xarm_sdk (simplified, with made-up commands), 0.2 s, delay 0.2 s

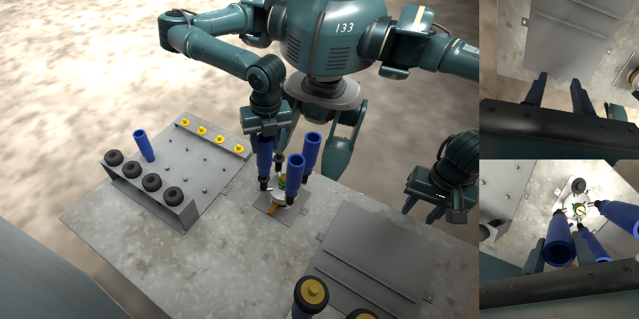R 431 -12 1008, 1 1 -100, -64 77 0, 43. L 416 367 950, 1 0 -100, -4 -100 0, 40. Base. Camera 868 186 1537, -54 -34 -77, -48 88 -5
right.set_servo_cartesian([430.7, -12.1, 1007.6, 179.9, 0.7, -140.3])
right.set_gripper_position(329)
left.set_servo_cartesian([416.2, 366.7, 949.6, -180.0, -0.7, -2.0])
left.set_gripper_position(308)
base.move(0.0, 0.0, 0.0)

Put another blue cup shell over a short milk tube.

right.set_servo_cartesian([430.8, -12.3, 992.6, 179.9, 0.7, -140.2])
right.set_gripper_position(286)
left.set_servo_cartesian([416.1, 366.7, 949.8, -180.0, -0.7, -2.0])
base.move(-0.1, 0.0, 0.0)
